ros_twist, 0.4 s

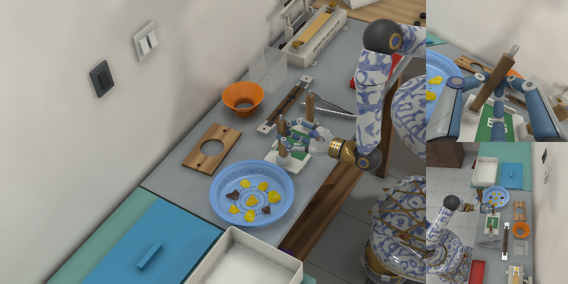R 305 483 135, 95 32 -3, 32 -95 -1, 13, tips 0 -23 146, 7 8 143, -6 8 143. Base. Camera -562 1265 1330, 59 -37 -72, -62 -77 -12

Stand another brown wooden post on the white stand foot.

twist: {linear: {x: 0.000, y: -0.001, z: -0.024}, angular: {x: 0.00, y: 0.00, z: 0.03}}
gripper: {position: 0.000}
thumb: {thumb_x: 0.000, thumb_y: 0.000, thumb_z: 0.000}
index: {index_x: 0.000, index_y: 0.000, index_z: 0.000}
middle: {middle_x: 0.000, middle_y: 0.000, middle_z: 0.000}
cmd_vel: {linear: {x: 0.000, y: 0.000}, angular: {z: 0.000}}
